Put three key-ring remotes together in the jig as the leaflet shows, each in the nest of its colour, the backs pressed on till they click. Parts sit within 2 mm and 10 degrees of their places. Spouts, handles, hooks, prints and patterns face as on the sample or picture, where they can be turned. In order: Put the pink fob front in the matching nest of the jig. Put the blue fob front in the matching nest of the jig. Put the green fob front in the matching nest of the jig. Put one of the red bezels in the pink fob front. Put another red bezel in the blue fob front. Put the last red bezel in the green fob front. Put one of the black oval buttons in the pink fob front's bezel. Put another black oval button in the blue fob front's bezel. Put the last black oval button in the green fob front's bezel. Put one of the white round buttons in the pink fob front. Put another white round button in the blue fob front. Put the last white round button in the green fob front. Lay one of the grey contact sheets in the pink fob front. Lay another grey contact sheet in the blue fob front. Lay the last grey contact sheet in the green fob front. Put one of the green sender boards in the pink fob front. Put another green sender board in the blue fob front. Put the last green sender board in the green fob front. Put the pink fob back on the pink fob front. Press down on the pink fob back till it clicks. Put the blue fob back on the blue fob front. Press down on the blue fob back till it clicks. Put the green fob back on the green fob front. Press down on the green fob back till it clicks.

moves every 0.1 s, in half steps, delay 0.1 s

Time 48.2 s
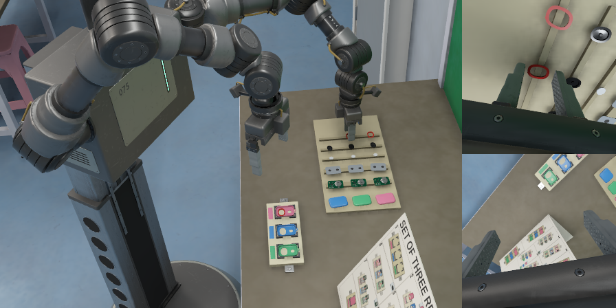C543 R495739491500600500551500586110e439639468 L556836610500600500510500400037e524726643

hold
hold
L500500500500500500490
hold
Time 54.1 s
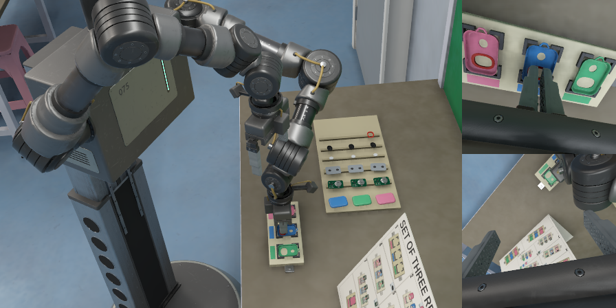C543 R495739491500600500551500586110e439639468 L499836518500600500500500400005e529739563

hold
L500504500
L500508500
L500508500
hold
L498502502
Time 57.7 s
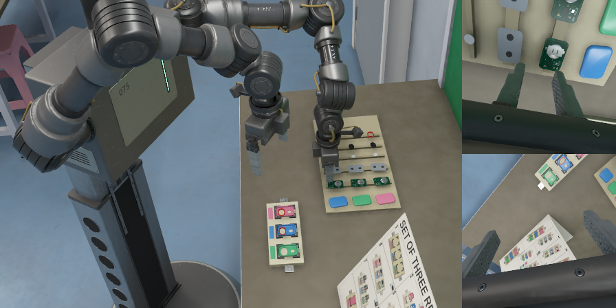C543 R495739491500600500551500586110e439639468 L536832565500600500498500400037e536727613

L576498595e486476559
L575498592e485482553
L577500593
L575500592500502500500
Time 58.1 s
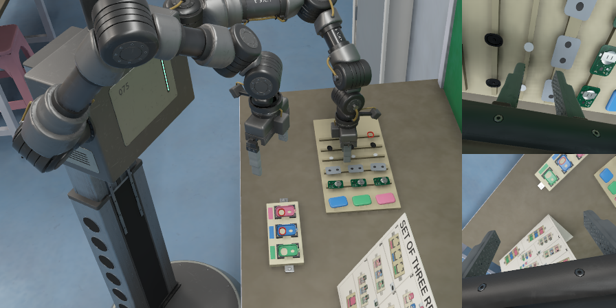C543 R495739491500600500551500586110e439639468 L551832584500600500497500400037e533723627

L575500592
L571500588
L563502575
L551504561
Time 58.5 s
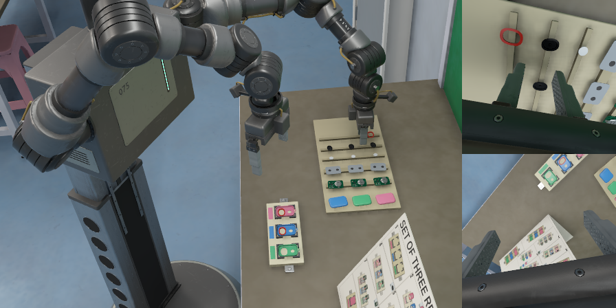C543 R495739491500600500551500586110e439639468 L566832602499600499496499400037e530723633

L533506543502502498500
L521506527
L511504511
L503504504
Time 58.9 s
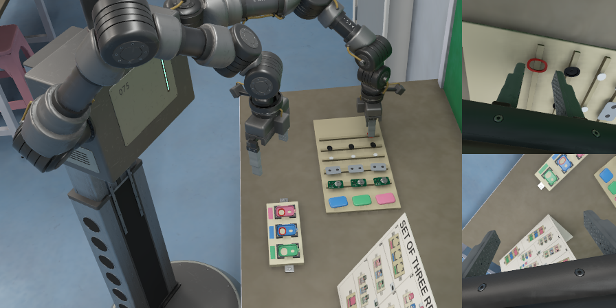C543 R495739491500600500551500586110e439639468 L572833610500600500495500400037e530724632

L500502500
hold
hold
L500506500
L500512500500498500500
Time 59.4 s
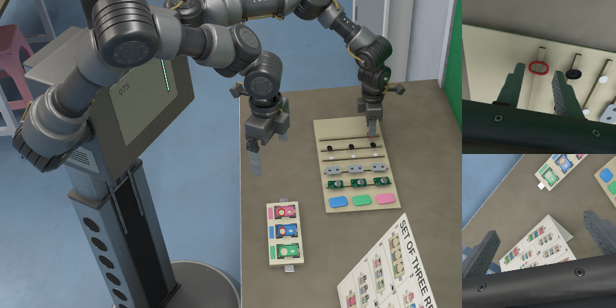C543 R495739491500600500551500586110e439639468 L573833610500600500495500400037e530724632

L498518500
L498518500
L500514500
L502508500
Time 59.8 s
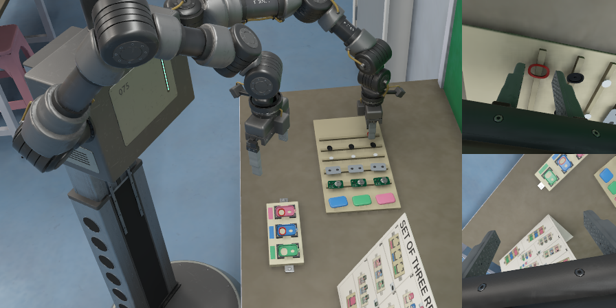C543 R495739491500600500551500586110e439639468 L573836610500600500496500400037e530726631

hold
hold
L498500500
L498500500500500500490
hold
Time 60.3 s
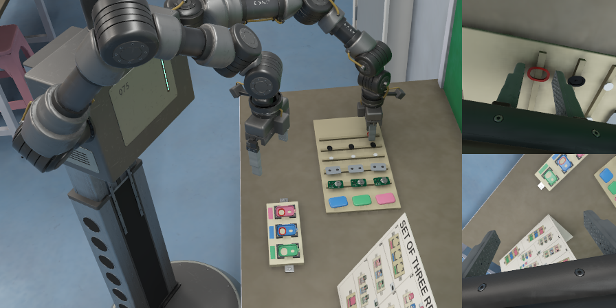C543 R495739491500600500551500586110e439639468 L573838610500600500496500400037e531727630

hold
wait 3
L500494500
L498486498
L493478491
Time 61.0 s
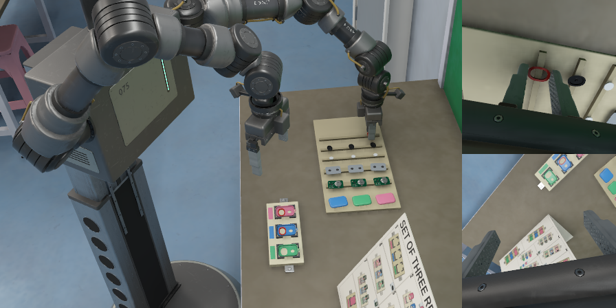C543 R495739491500600500551500586110e439639468 L573837610500600500496500400028e530727631

L485474478
L471476456e501478504
L456480436e507482495
L444488418
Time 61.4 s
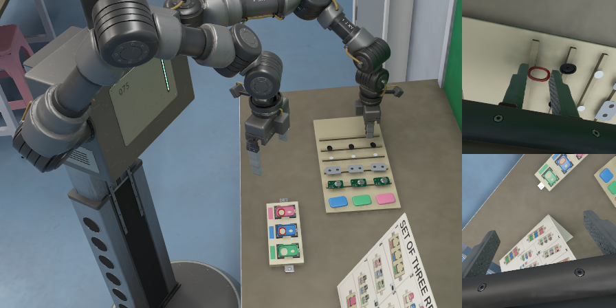C543 R495739491500600500551500586110e439639468 L570833606500600500496500400028e530724632

L439496409500498500500
L436500405
L435500407
L436500405
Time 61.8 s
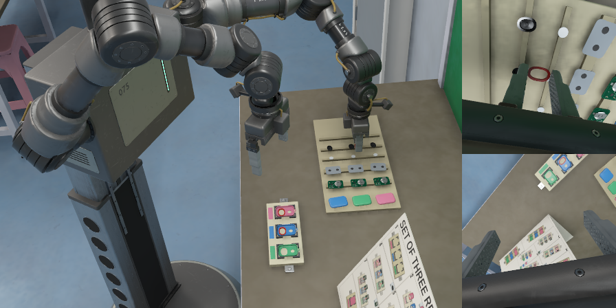C543 R495739491500600500551500586110e439639468 L558832589501600500497500400028e532723629

L436500405e517506444
L436500405
L434500407500498502500
L434500405
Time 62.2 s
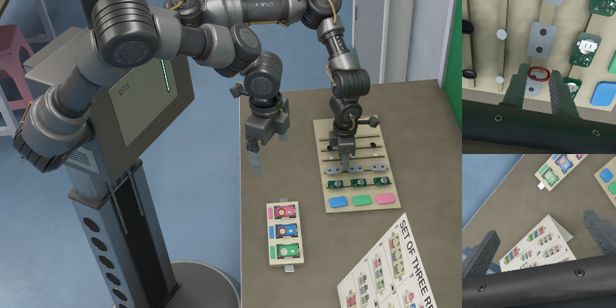C543 R495740491500600500551500586110e439639468 L546832571500600500497500400028e535725618

L435500407
L437500407
L435500407
L436500405498498500500e498516405
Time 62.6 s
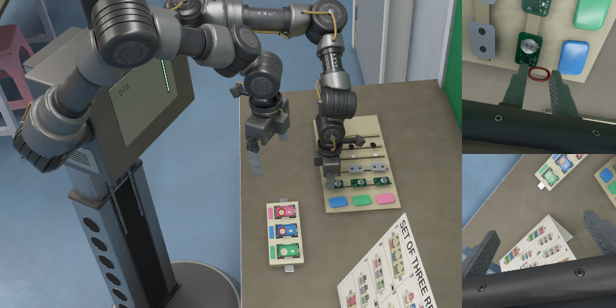C543 R495739491500600500551500586110e439639468 L533832552500600500498500400028e537729603

L436498405e495512402
L437498407e489512400
L435500409
L434500407500498500500
